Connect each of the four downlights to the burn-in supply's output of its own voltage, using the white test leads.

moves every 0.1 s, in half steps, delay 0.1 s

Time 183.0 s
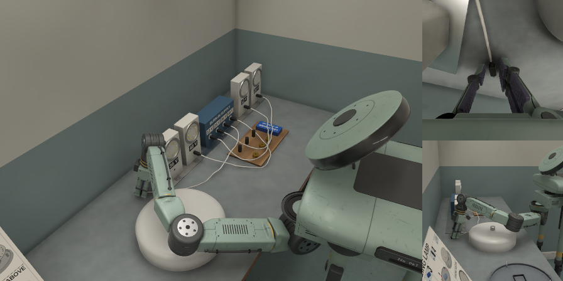C537 R426738492470595504485500401028e475702407

R500500500500500500472
hold
hold
hold
hold
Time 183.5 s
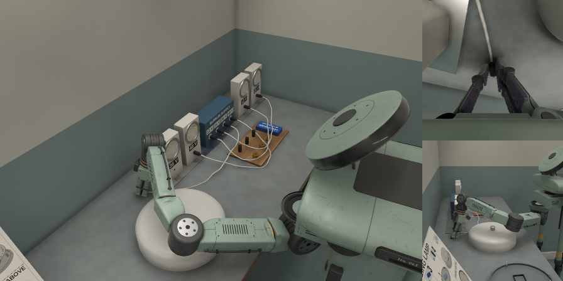C537 R426738492470595504485500401014e475702407

hold
hold
hold
hold
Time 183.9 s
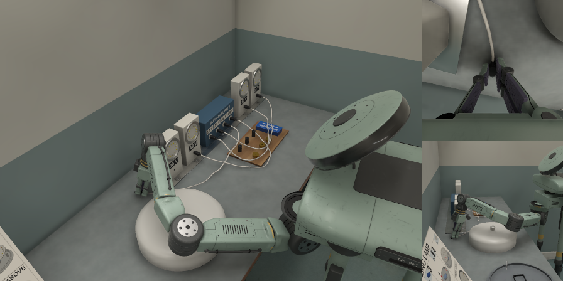C537 R426738492470595504485500401013e475702407

hold
R498486500
R500466496
R505438491500502500500e508466497
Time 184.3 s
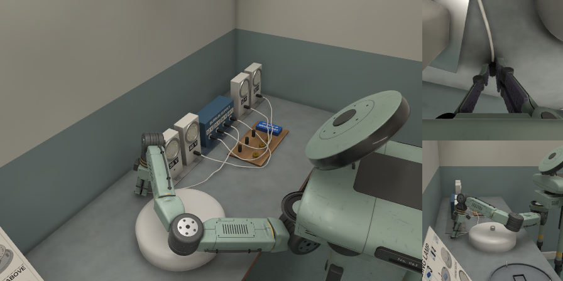C537 R425737492470595504485500401013e475702407

R514418486500504500500e513456494
R529406481500506500500e516454488
R543408477500510500500e519458480
R554410472500512500500e519460474
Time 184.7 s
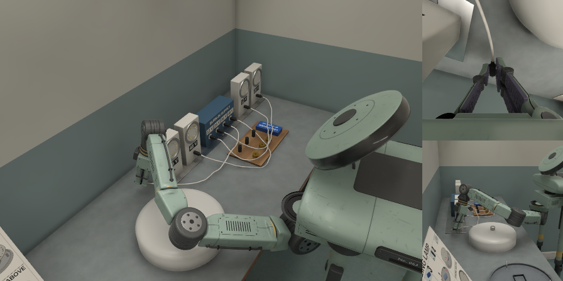C537 R429722489470595505483500401013e477694406

R560416471500512502500e522462472
R564420472501512508500e525462465
R568420472502512512500e528466457
R572424473504512515500e528470455
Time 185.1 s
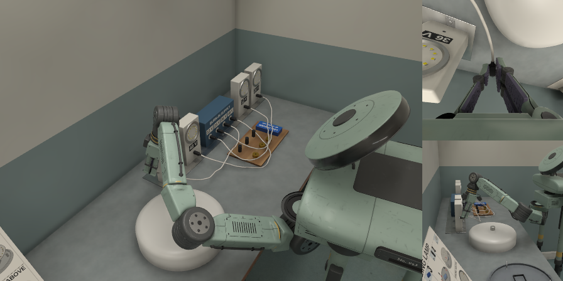C537 R442702483466594509473500404013e482686400

R573428477506512517500e527472461
R582434486506512515500e526474469
R589442497504512513500e522474485
R593464518501512508500e514474504
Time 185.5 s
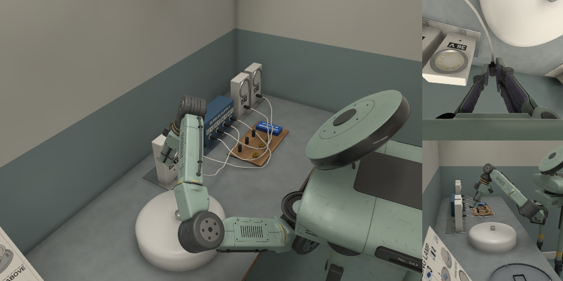C537 R456689479457589516466500406013e488680391

R594482536502512502500e505474521
R590508554499512496500e497480538
R577530562497512492500e490488549
R556556567494512487500e481502556
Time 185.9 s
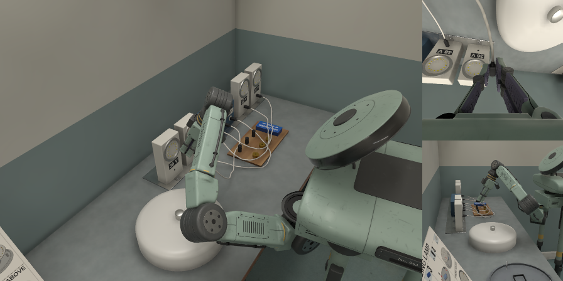C537 R477686487457588520457500410013e489675394

R530574564492512483500e473516551
R502590553490512481500e469536542
R475594541490512481500e466548532
R456594531494512485500e468556516
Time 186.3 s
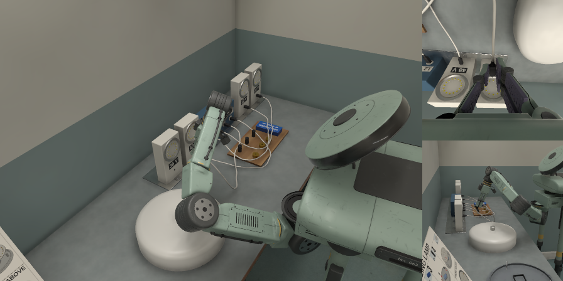C537 R482701499469594517450499414013e485677405

R449588524499510494500e473556503
R445586517500508500500e478554497
R448580516e482548498
R458564513e488536499
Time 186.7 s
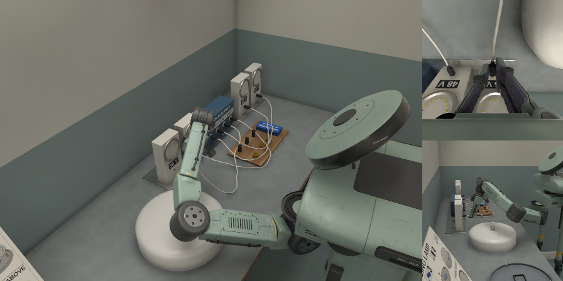C537 R473718503475595517444500417013e479688408

R470542510e492524499
R483522504e496512498
hold
hold
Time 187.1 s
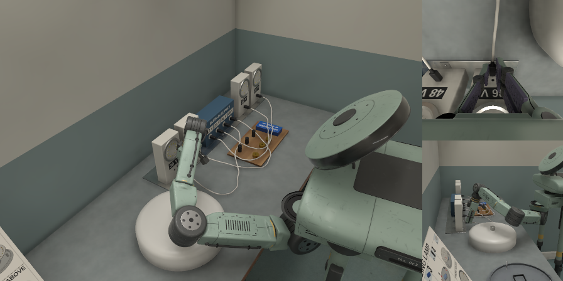C537 R466728505475595517444500417013e477694408

hold
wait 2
R496500503502500500500
R489500507
R487500508
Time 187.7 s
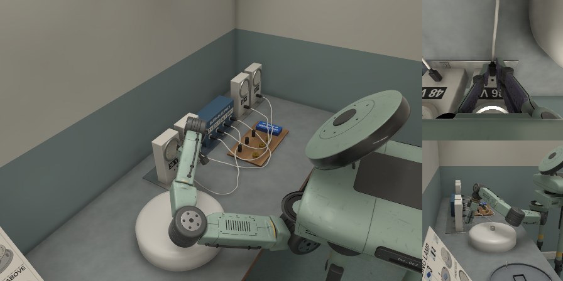C537 R466728505474595517444500417013e477694408

R491500507
R491498507
R491500507500500502500
R489500509502500502500
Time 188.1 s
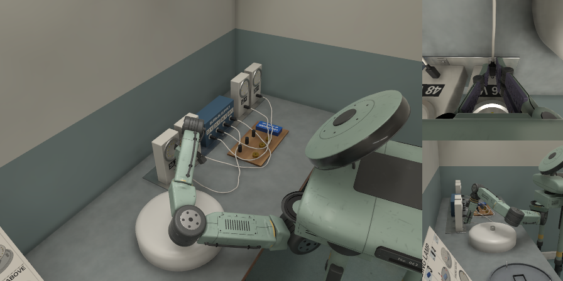C537 R464728507474595518444500417013e477695409

R485502510503500504500
R480502514
R478502515503500506500
R478504515505500507500
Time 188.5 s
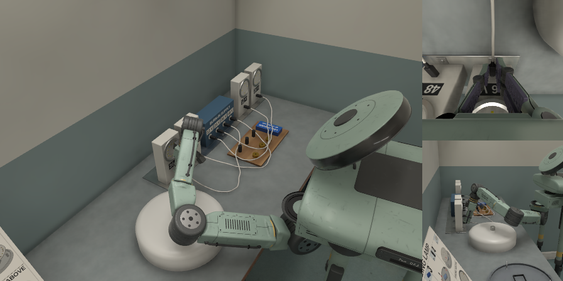C537 R463728507474595518444500417013e476695410

hold
hold
R493502505504500502500
R500500500502500500500
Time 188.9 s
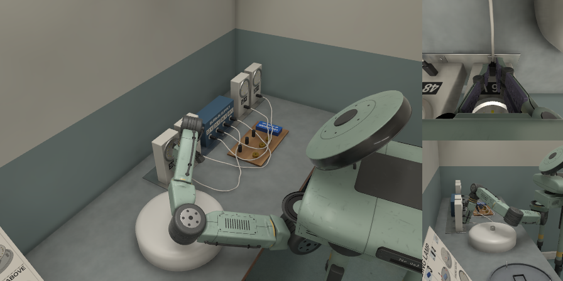C537 R462728508473595517444500417013e476695411

R502500500
R502500500500500500500
hold
hold
R500500500500502498540
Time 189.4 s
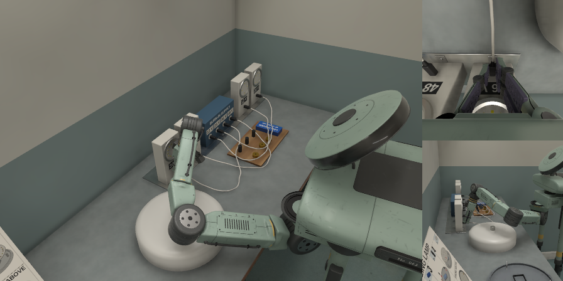C537 R462728508473595518444500417013e476695410

R500500500500502498540
R500500500500500500540
R500498500500500500540
R509490495500500500500
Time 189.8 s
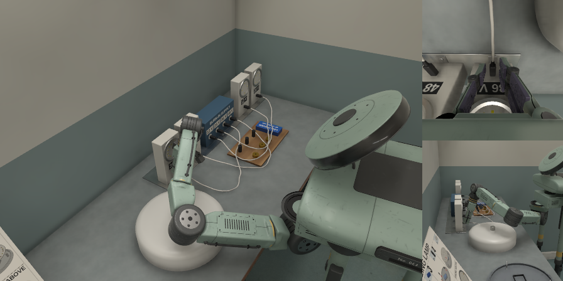C537 R462728508474595518444500417032e476695410

R520480488e507482489
R539464479
R556450473
R574442473
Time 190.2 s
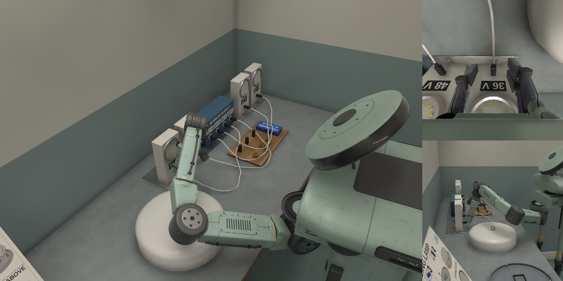C537 R468722505474595518444500417060e477692408

R583440478
R591442483e518456502
R592444487e521450509
R590448489498500498500e520454515
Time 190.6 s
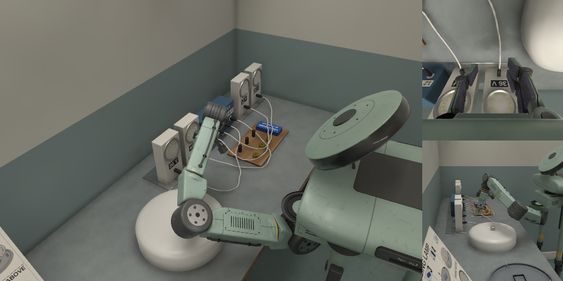C537 R483711501474595518444500417060e481685407

R586452491e518458518
R565464494e514468516
R547476496
R522488499
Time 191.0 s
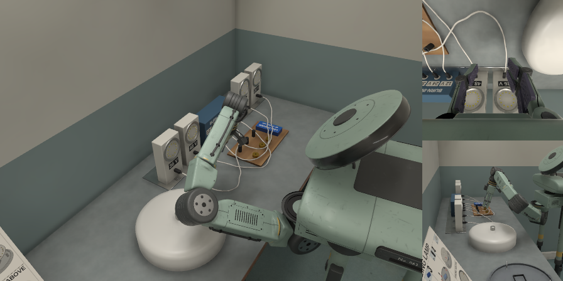C537 R500701499474595518444500417060e484676409

R508496499
hold
hold
hold
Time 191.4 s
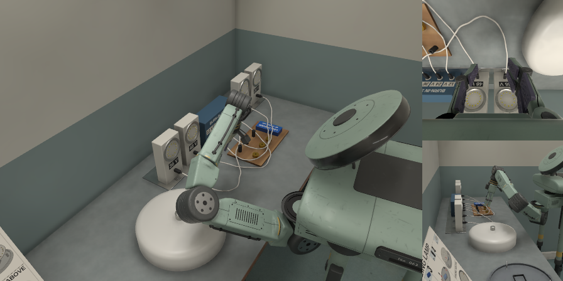C537 R502700499474595518444500417060e485675410

hold
hold
hold
hold
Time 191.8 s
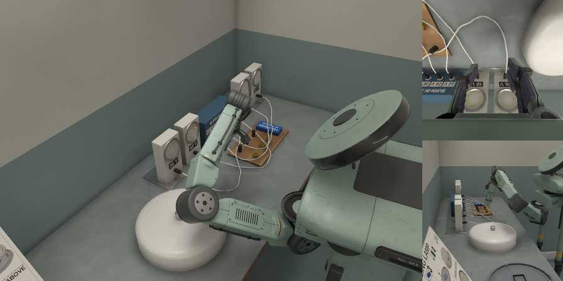C537 R502700499474595518444500417060e485675410

hold
hold
hold
hold
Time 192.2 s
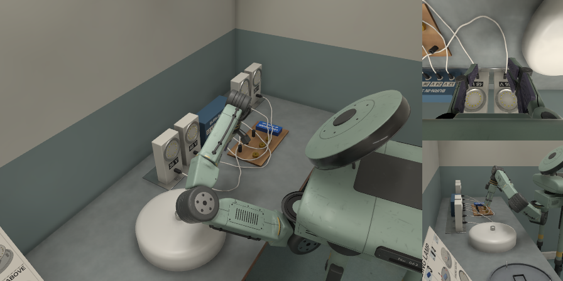C537 R502700499474595518444500417060e485675410

done
